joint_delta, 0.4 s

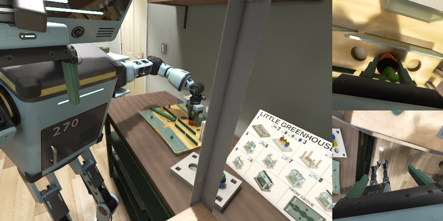R joints 153 46 -84 103 -51 115 -112, 367 -228 466, 0 0 -100, 0 -100 0, 110. L joints 112 97 -107 97 -92 72 60, 331 617 49, 1 0 -100, 87 -50 0, 51. Torso joints 444. Base. Camera 657 -350 600, -43 79 -44, 86 50 7

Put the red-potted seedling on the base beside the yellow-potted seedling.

R502499501498501502500500 L557524567534503622488497 T499 B500500500
